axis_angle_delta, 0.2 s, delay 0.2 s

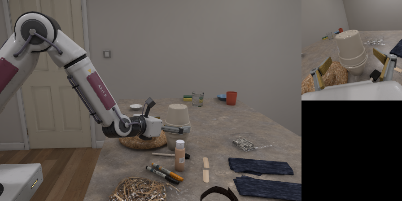R 664 230 110, 73 64 -23, 66 -75 -1, 144. Camera 537 -625 428, 4 97 -25, 100 -5 0

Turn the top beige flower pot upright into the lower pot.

position: 2.6 2.2 -0.7; rotation: 0.58 -0.81 -0.11 6.9; gripper: 13.0
